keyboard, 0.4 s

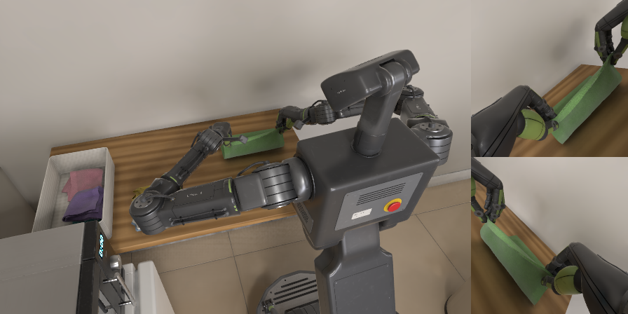R 143 854 1000, -30 94 16, -59 -31 74, 0, tips 16 40 125, 21 53 126, 3 50 126, -12 47 121, -27 49 109. L -54 856 938, 15 94 31, -6 32 -95, 0, tips 16 -38 125, 21 -54 126, 4 -53 126, -12 -47 122, -28 -49 109. Base. Camera 1863, -2 71 71, 100 3 0

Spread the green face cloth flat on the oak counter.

R> d8 f26 s27 i1 q1 j1 L> d9 f26 s27 i1 e1 x1
